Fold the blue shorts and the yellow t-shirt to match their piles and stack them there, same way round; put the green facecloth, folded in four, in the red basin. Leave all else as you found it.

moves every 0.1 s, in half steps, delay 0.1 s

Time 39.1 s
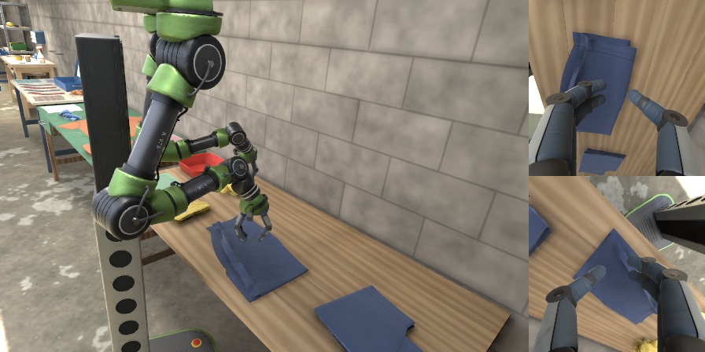C523 R500652482500600500400500507030t500476645i512523647m488523647e426598418 L491652591500600500575500566030t500524645i512477647m488477647e398609551

hold
hold
R500500498500502498500t500495500i500505500m500505500 L498500498500498498500t500505500i500495500m500495500
R506500499500506498500 L500502500500494498500
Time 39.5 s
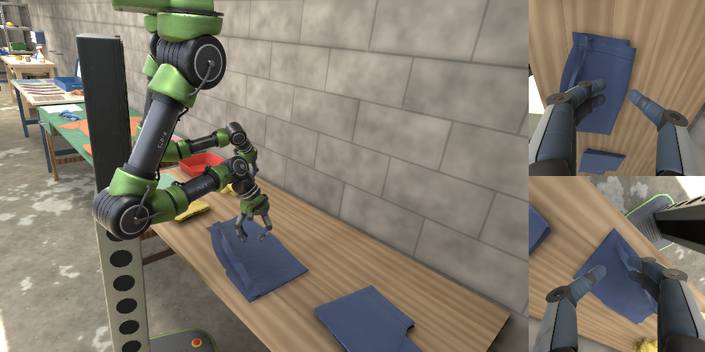C523 R500652481500600500400500507030t500476645i512523647m488523647e426598418 L491652591500600500575500566030t500524645i512477647m488477647e398609551

R510502500501510496500m500504500 L502504502501488496500
R514502498501514494500 L503506505501484496500
R519504495501520492500 L504508503501480494500
R523504494502524490500 L504510503503476492500
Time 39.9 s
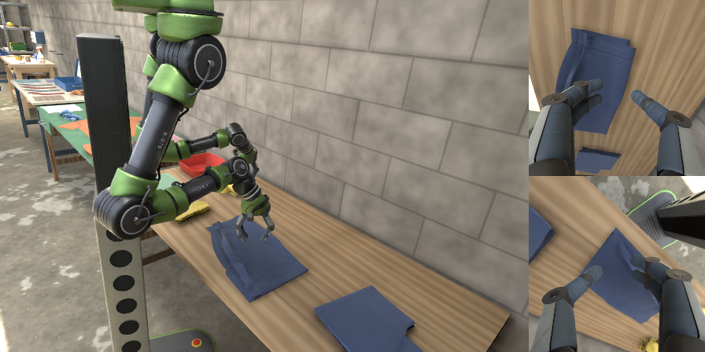C523 R502652481502600500401502512040t500471646i512527647m488528647e426598419 L492653591502600500571498570040t500529645i512472647m488472647e397609551

R528506492502528488500 L504512503504472490500
R530508492502532488500 L506512503502468488500
R531508493504536486500 L508514501502462488500
R533508493506538487500 L510514502500458486500
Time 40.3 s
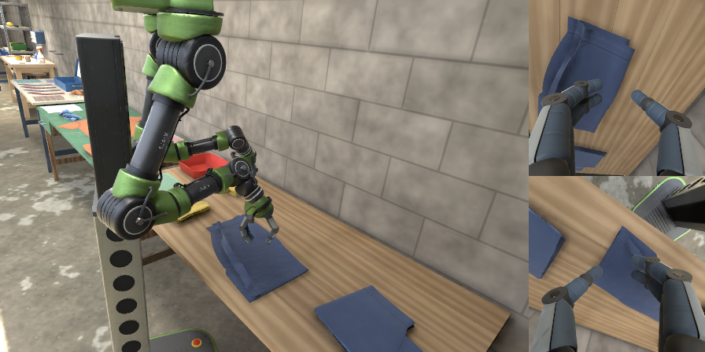C523 R506653480508600501404507527040t500471646i512528647m488528647e427600420 L493654592507600502560494580040t500529645i512472647m488472647e397609551

R535510493506540487500 L510516500500456486500
R536510491506542487500 L510518500500456486500
R534510491506542487500 L510518500498456488500
R533510493508542487500 L512516498498456488500
